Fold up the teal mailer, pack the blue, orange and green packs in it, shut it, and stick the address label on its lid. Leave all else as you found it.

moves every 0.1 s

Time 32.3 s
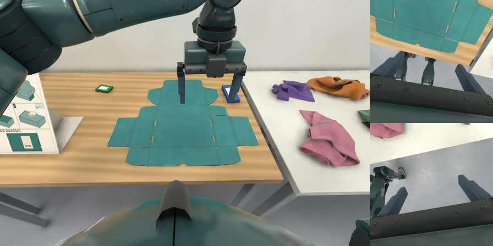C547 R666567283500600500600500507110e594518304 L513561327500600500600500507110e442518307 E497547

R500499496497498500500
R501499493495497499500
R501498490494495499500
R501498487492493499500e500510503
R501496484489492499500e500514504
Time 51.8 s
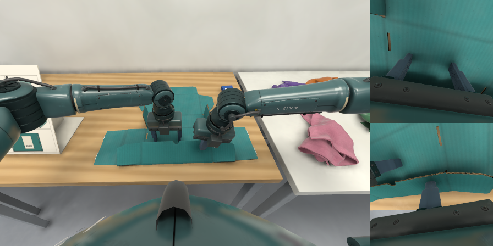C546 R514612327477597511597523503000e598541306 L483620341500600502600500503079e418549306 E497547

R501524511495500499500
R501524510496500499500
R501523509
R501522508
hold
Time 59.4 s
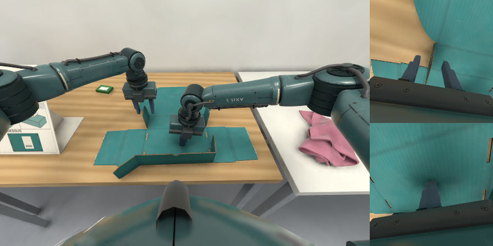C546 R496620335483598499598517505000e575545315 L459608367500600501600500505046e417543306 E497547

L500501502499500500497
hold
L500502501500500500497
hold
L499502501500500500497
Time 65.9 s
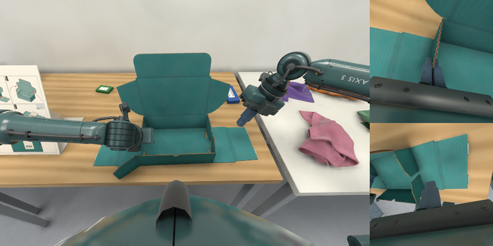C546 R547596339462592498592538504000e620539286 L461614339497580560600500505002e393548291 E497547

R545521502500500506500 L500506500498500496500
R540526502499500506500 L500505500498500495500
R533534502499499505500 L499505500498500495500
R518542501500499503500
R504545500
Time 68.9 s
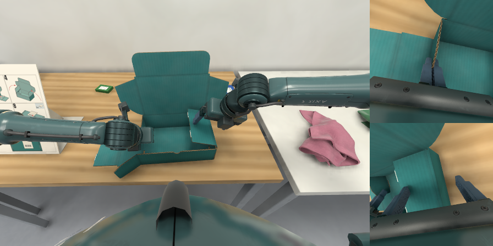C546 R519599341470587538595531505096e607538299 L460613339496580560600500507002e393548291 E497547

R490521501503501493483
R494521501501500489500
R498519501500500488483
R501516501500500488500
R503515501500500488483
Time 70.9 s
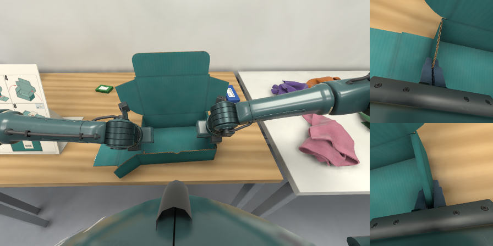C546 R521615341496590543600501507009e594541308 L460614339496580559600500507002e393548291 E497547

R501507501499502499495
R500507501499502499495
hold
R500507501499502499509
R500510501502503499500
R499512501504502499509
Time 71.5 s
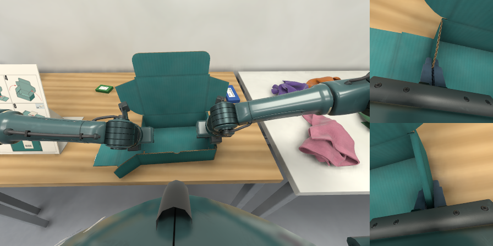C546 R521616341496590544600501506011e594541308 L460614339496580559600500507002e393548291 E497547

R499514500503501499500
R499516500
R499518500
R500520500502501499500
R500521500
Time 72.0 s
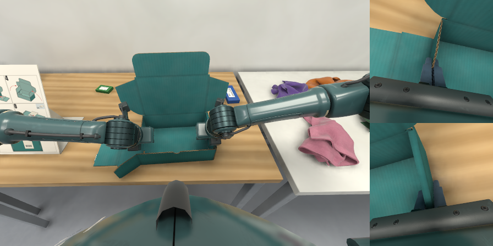C546 R521618342496590544600501506011e593542309 L460614340496580559600500507002e393548291 E497547

R500522501503501499510
R500501502500500500500 L500502502500500500500
hold
hold
hold
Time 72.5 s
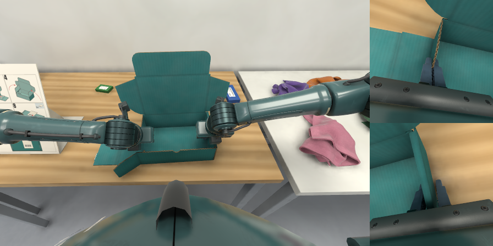C547 R521617341496591542600501506021e594541308 L460613339496580560600500507002e393548291 E497547

R499502500502500500497 L500501500
R499502500502500500496
hold
R500503499501500500497
R500503499501500500483 L500501500499500500522
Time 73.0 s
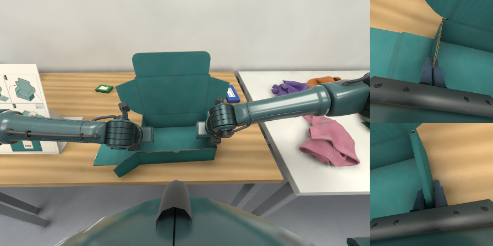C547 R521617342496590544600501506014e593542308 L460614339496580560600500507002e393548291 E497547

R500505499
R500506500 L500495498498500499500
L500477492492501496500
L499463484486502493477
L499464473484502491500
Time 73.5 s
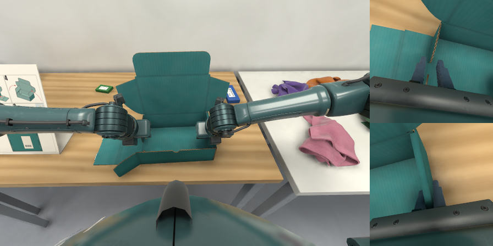C546 R521617342496590543600501507009e593542308 L460605336501586550600496506019e389542288 E497547

Re500504500 L499473464484502491500e482481481
L499485457483502492500
L499494453483502492500
L498498451483501492500
L498504454485501492500
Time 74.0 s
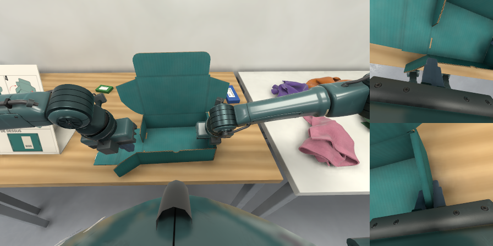C546 R521617342496590543600501507009e594542308 L460597313517596523598481506000e380538277 E497547

L499518460489501494500
L499533471493501497500
L500545487e498517498
L496544502e500515500
L483526513e493507489
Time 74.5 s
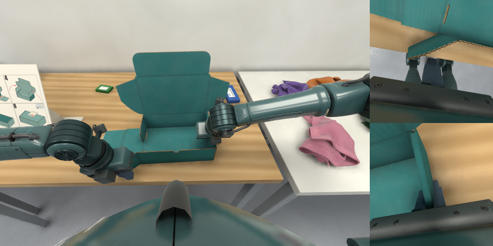C546 R521617342496590543600501507009e594542308 L459614301523597511597476508000e377545272 E497547

L473508521e490497483
L475500529
L484500534
L493500534
L503500532
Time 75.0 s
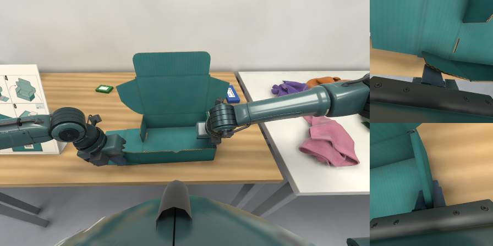C546 R521617342496590543600501507009e594542308 L449616315523597511597476507000e375545269 E497547

L512500531
L520500528
L526500522e521501528
L530500514e521499526
L531500506500500499500
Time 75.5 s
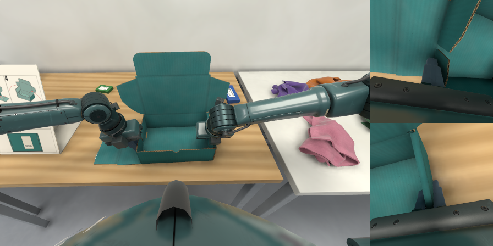C546 R521617342497590544600501506009e593542308 L460616328523597511597476507000e385545284 E497547

L530501499
L528501491
L525500485
L520500482
L513501483
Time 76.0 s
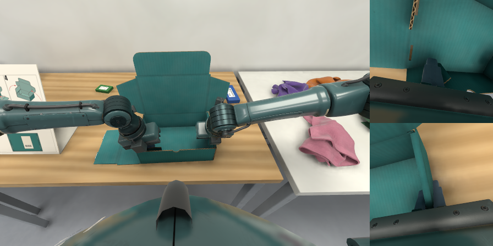C546 R521617342497590544600501506009e593542308 L474616323523597511597476508000e393547291 E497547

L506501490
R500506500 L501496498
L496481507
L491465513e495480497
L490457513e495475497
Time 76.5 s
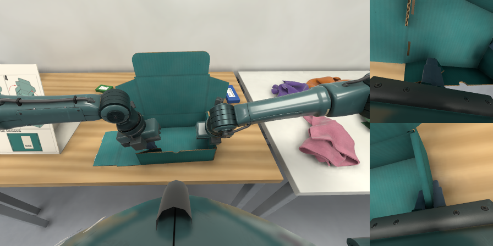C546 R521617341496590543600501508009e594542308 L474608323524597511597475507000e392543290 E497547

L492460510
L496477505
L499494502
hold
hold
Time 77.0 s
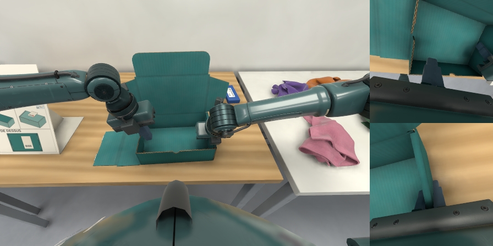C546 R521617341496590543600501507009e594542308 L472597326524597511597475507000e390538289 E497547

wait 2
L500501501
hold
L500501501
hold
L500501501
hold
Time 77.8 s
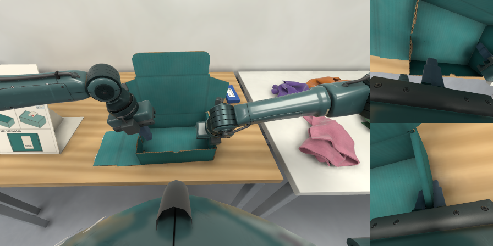C546 R521617341496590543600501507009e594542308 L472597326524597511597475507000e391538289 E497547

L487496506
L468490513
L456487516500500499500
L454489513499500497500
L454495508498500496500
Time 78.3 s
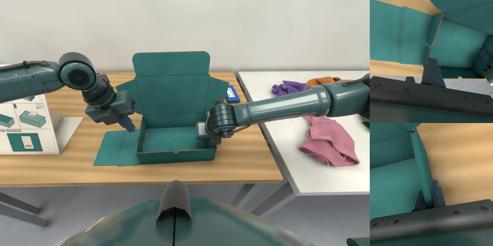C546 R521617341496590543600501507009e594542308 L455593331526596511596474508000e382537280 E497547

L452502502498501494500
L453509495498501493500e477505463
L455514490498501494500e480503463
R501506500501501502500 L458517486498501494500
R501505500501501503500 L457518486498501493500
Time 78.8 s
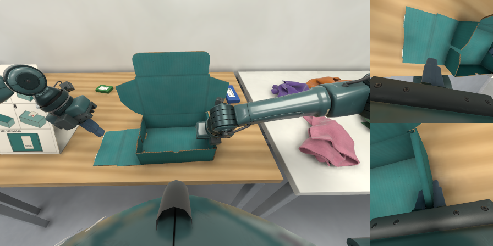C546 R521617341495590543600502507009e594542308 L431598327537593507592462507000e371540260 E497547

R501505500500501504500 L461523487497501494500
R501504500500501505500 L468531488497501494500
L481540492498501495500
L494545496499500497500
L507535499
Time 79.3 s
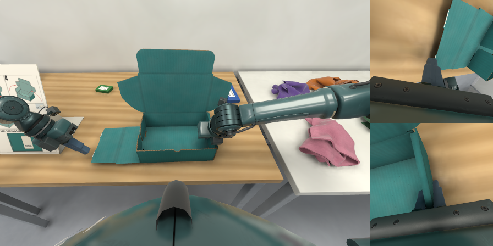C546 R521617341491590543600506507009e596542306 L417615321547588503588453507000e369545252 E497547

L517516501500500499500
R500505500501501500500 L517500502
R499505500501501499500 L512491501
R497505500501501498500 L511485501
R496506500501501499500 L512481501500501500512
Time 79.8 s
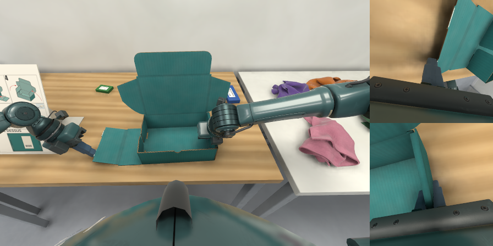C546 R522617342496590543600501507009e595542308 L422616322547588503588453507000e369546254 E497547

R497506500501501500500 L513477502
R497506500 L514474503500500501523e500491503
L514472507499500502500
L515470511499500504520
L520471516499500505500
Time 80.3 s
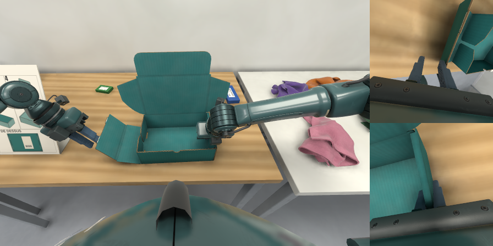C546 R522618342497590543600501506009e594542308 L428602324543590502590457507035e370542258 E497547

L525472518500500506519
L529475519500500506500
L531479519500500506519
L532486514499499505500e519490532
L533491508500499504517e518491527
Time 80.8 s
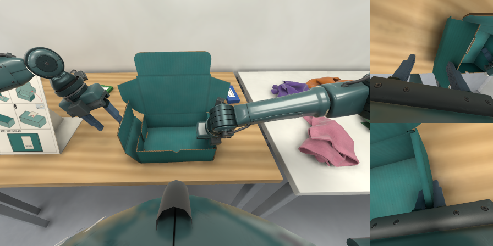C546 R521618341497590543600501505009e593542308 L443591333533594501594467508068e378538274 E497547

L529497505504498503500e512494517
L523500505509497502513e505498507
L519505506512496501500e501500502
L518510506513496501510e500502501
L516515506514495501500e500504501
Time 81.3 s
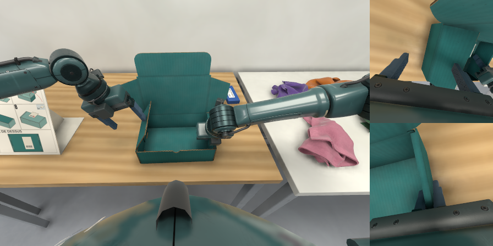C546 R521618342497590543600501506009e593542308 L456592336529594518595470508098e382537279 E497547

L514517507515495501500
L514520507514495501500
L516521507513496501493
L515520505509497503500
L511521503504498507486
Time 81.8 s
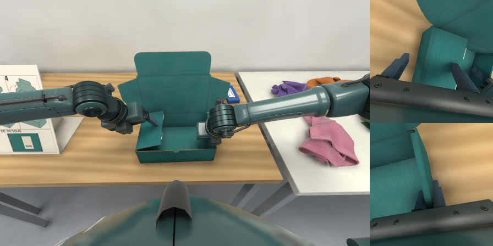C546 R521618342497590543600501506009e594542308 L464601339524587542595470508091e384541283 E497547

L507521502500500510500
L503520501499500511483
L500518500499500511500e518501516
L498517500499500512483e517499515
L496514501499500511500
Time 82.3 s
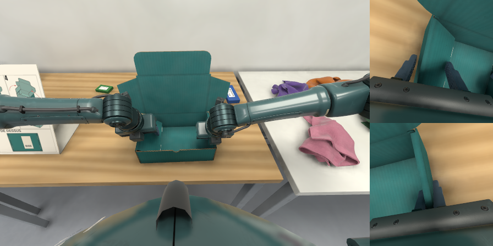C546 R521617342497590543600501506009e593542308 L466610339506590542599490508057e394543292 E497547

L495512501499500510484
L494512500499500507500
L493511500499500504487
L492509500
L493508500500500500483
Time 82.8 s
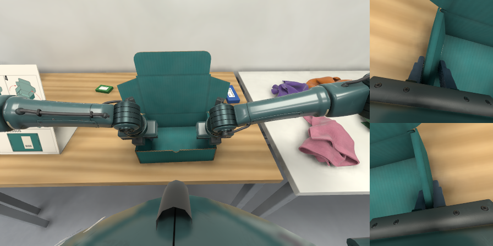C546 R521617342497590543600501506009e593542308 L463615339497591541600500508031e396544294 E497547

L492507500
L491507500499499501490
L492507500499499502490
L493507500499499503490
L493507500499499503490
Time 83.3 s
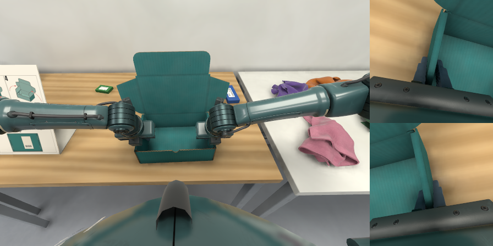C546 R521617342497590543600501506009e593542308 L461615339499590543600498508017e394545292 E497547

L495507500498500503491
L495507500498500503492
L497507500499499502494
L498507500499499501495
L498507500499499501495
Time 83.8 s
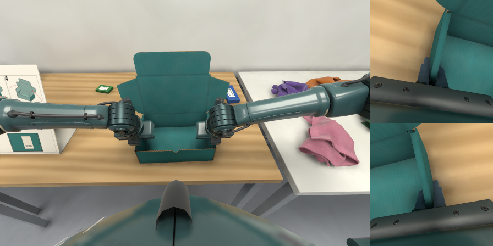C546 R521617342497590543600501506009e593542308 L461615339497591542600500507009e394544293 E497547

L499507500499499500497
L499509500501499500500
L500512501504499500500
L501516500504499500509
L501520500
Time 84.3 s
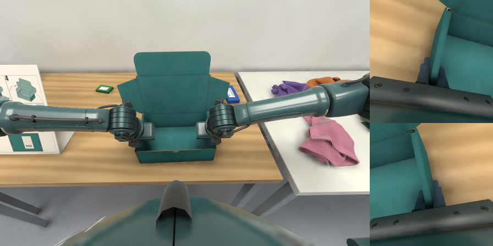C546 R521617342497590543600501506009e593542308 L461617339497589545600500508010e395546293 E497547

L500516500501499500509
L500518500
L500519500501500500500
L500519501502500500510e502507501
L500519501502500500505
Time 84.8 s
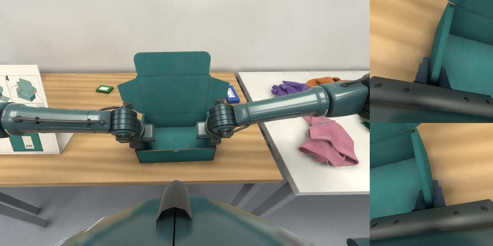C546 R521618342497590543600501506009e593542309 L461618339497590544600500508019e395546293 E497547

L500519501
hold
L500519502
hold
hold
R499503500501500501525 L500509501503499501519
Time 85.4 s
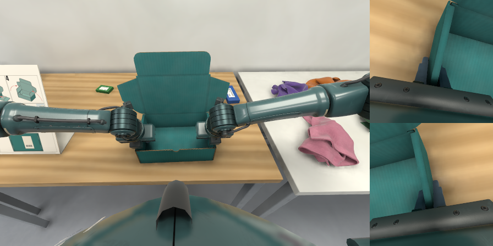C546 R521617342497590543600501506009e593542309 L461619339498590543600499508015e395546293 E497547

R499500499 L500501501
R500499499 L501500502
R500499500 L501500502505500501500
hold
hold
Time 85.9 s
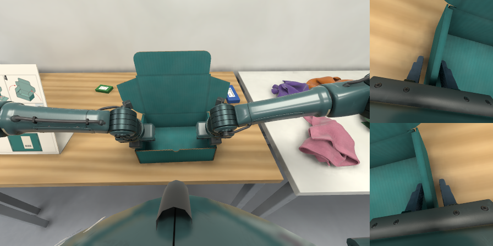C547 R521617341496590544600501506034e594542308 L461617338497589545600500508034e395546292 E497547

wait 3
R500500500
hold
hold
R500500500
hold
R500496500 L501500499
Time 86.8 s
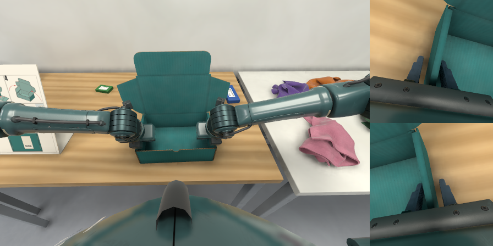C547 R521617341496590544600502506034e594542308 L461617339497589545600500508034e395546292 E497547

R500478500 L501484499
R500458501500500500540 L501466500e497480499
R503448501499500500540 L501454501501500500500
R508451501498500500540 L500455499
R522463506497500499540 L500457492
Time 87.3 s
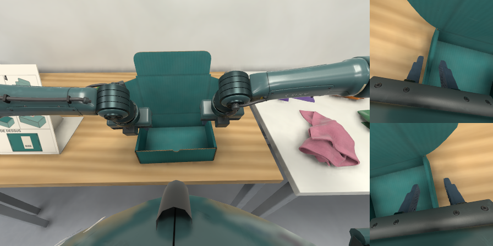C547 R524594342496590543600502506057e598531305 L461598338497589546600500508034e393537291 E497547

R537477511496500499535 L501461483
R548490514495500499500 L502470474
R551497514495499500500e531500473 L501481470e497487494
R550500516495499500500e526502475 L500491480
R548499520495500499500e518501481
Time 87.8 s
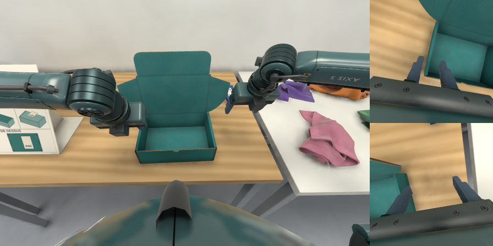C546 R549590350496594535600501507088e614529292 L462586326497589546600500508034e390529288 E497547

R539498530495500499500
R529494539496500499500
R518492543496500499500
R510492541496499499500
R504495526
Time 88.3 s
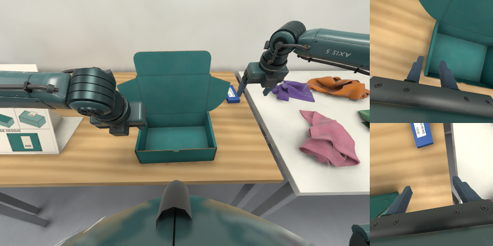C547 R561586370497596527600501508088e610529295 L462586326497589546600500508034e390529288 E497547

R501498509
hold
R500500500
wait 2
L500500499
L500499499
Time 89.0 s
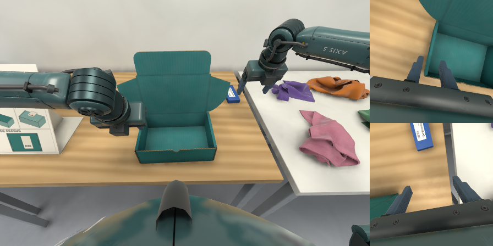C547 R561586371498596528600500508088e609529297 L462586326497589546600500508034e390529288 E497547

hold
hold
hold
B505500501
B517500503
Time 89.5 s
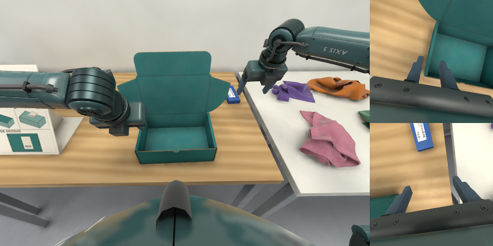C546 R561586371498596528600500508088e609529296 L462586326497589546600500508034e390529288 E497546

B532500505
B542500507
B542500507
B531500505
B514500502
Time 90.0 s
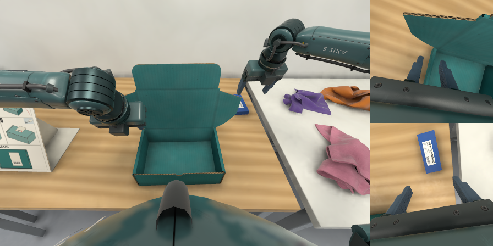C547 R561586371498596527600500508088e609529295 L462586326497589546600500508034e391529286 E497547

hold
hold
hold
hold
hold
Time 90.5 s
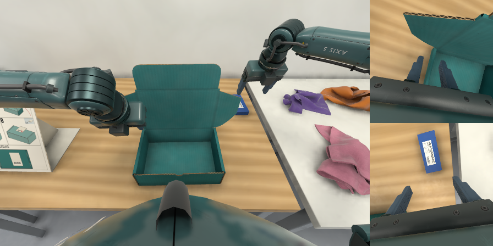C547 R561586371498596528600500508088e609529297 L462586326497589546600500508034e390529288 E497547

hold
R501510513
R501519527499500500500
R501524532
R500523532
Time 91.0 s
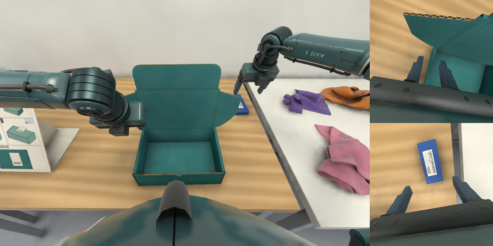C547 R561594382497596526600500508088e603532302 L462586326497589546600500508034e390529288 E497547

R501521529500500499500
R501518526
R500511516500500500500
hold
hold
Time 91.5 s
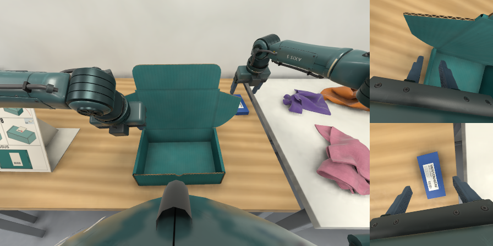C547 R561600391498597526600500508088e593537308 L462586326497589546600500508034e390529288 E497547

hold
hold
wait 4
R501517500
R501534500
R500538500
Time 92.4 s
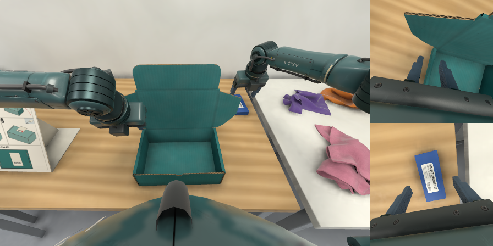C547 R561607391498597526600500508088e592541309 L462586326497589546600500508034e390529288 E497547

R500530501
R500523500
R500518500
R500510500
hold
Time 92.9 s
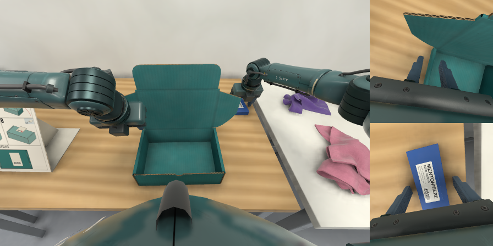C547 R561619391498597526600500508088e590546309 L462586326497589546600500508034e390529288 E497547

hold
R500500500500499500497
hold
R500500500500500500497
hold
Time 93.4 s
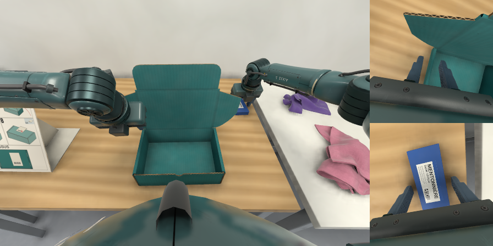C547 R561619391498597526600500508082e590547309 L462586326497589546600500508034e390529288 E497547

R500500500500500500497
hold
R500500500500500500497
hold
R500500500500500500497
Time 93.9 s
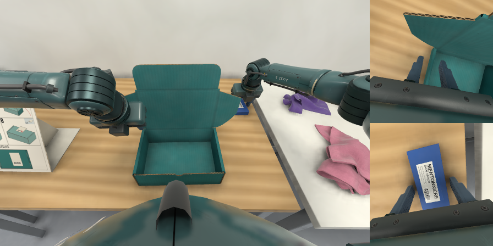C547 R561619391498597526600500508073e590547309 L462586326497589546600500508034e390529288 E497547

hold
R500500500500500500497
hold
R500500500500500500497
hold
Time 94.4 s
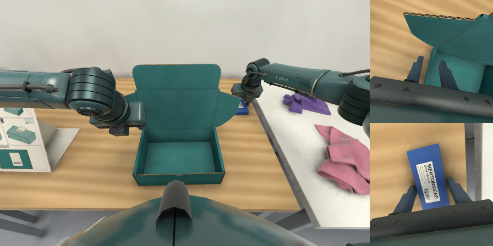C547 R561619391498597526600500508067e590547309 L462586326497589546600500508034e390529288 E497547

R500500500500500500497
hold
R500500500500500500497
hold
R500500500500500500497
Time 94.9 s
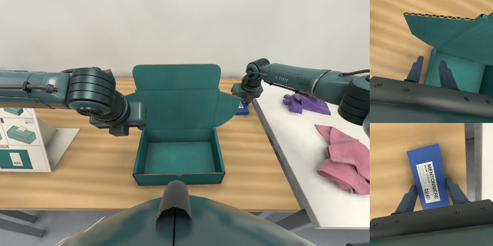C547 R561619391498597526600500508058e590547309 L462586326497589546600500508034e390529288 E497547

hold
R500500500500500500497
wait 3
R500478500 L483501486496501500500
R500455499 L467503471492502500500
R500443496 L459503465490502499500
